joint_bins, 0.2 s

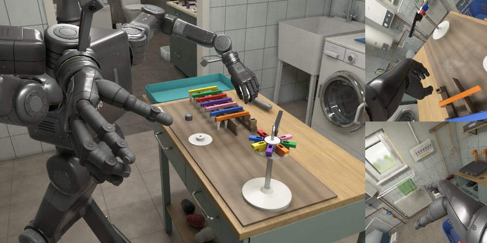R joints 5 124 17 137 -125 80 -11, 419 -376 507, 91 4 -42, 8 -99 8, 96, tips 15 -12 123, 21 106 124, 4 106 125, -13 107 122, -28 104 102. L joints 79 110 -95 107 120 -38 -68, 313 520 163, 21 14 -97, -74 67 -6, 29, tips 15 -25 124, 21 -69 125, 3 -68 125, -12 -69 122, -27 -71 110. Torso joints 377. Base. Camera 617 -690 724, -38 80 -47, 91 41 -3

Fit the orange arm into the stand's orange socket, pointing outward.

128 128 128 128 128 128 128 255 128 128 128 128 128 128 128 128 128 128 128 128 128 128 128 133 122 109 101 150 114 86 77 128 128 128 128 128 128 128 128 128 128 128 128 128 128 128 128 128 128 128
